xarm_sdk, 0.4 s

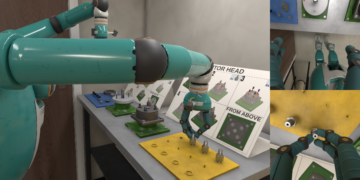R 606 -267 52, 1 1 -100, -48 88 1, 1, tips 0 -11 145, 12 11 147, -12 5 145. L 432 173 275, 0 0 -100, 0 -100 0, 126, tips 0 75 145, 12 -74 147, -12 -74 147. Base. Camera 109 -726 355, 48 85 -23, 87 -49 2
right.set_servo_cartesian([605.5, -266.8, 52.1, 179.6, 0.7, -151.3])
right.set_gripper_position(8)
right.move_thumb(0.0, -10.7, 145.1)
right.move_index(11.5, 10.5, 147.4)
right.move_middle(-11.5, 4.7, 145.3)
left.set_servo_cartesian([432.0, 172.7, 274.6, -179.8, 0.0, 0.1])
left.set_gripper_position(850)
left.move_thumb(0.0, 75.1, 145.4)
left.move_index(11.5, -74.1, 146.5)
left.move_middle(-11.5, -74.1, 146.5)
base.move(0.0, 0.0, 0.0)

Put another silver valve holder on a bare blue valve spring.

right.set_servo_cartesian([605.4, -267.0, 60.5, 179.6, 0.8, -151.3])
right.set_gripper_position(0)
right.move_thumb(0.0, -5.1, 143.2)
right.move_index(11.5, 3.2, 144.5)
right.move_middle(-11.5, 3.2, 144.9)
left.set_servo_cartesian([431.8, 172.7, 274.8, -179.8, 0.0, 0.1])
